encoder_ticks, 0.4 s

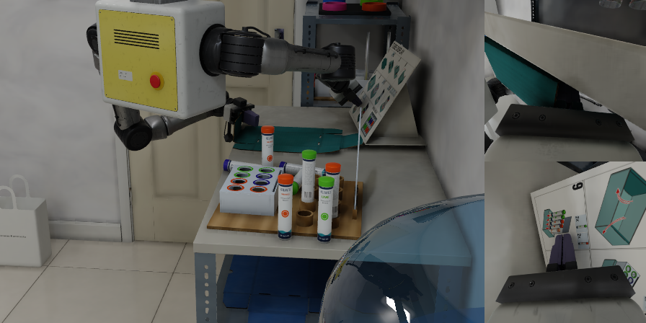R joints 79 16 -101 53 38 -53 16, 789 -180 933, 72 -23 -66, 44 -58 69, 0. L joints 19 15 -25 92 99 -78 106, 456 22 908, -17 -97 -15, 98 -17 0, 0. Torso joints 361. Base. Camera -1293 -1208 1528, 76 56 -34, 59 -81 0
2948,2229,899,2652,2485,1443,2226,0,2269,2215,1768,3097,3180,1165,3256,0,361,0,0,2048

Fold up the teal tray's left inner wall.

2947,2229,899,2648,2486,1449,2224,5,2288,2211,1766,3071,3188,1152,3246,0,361,0,0,2048
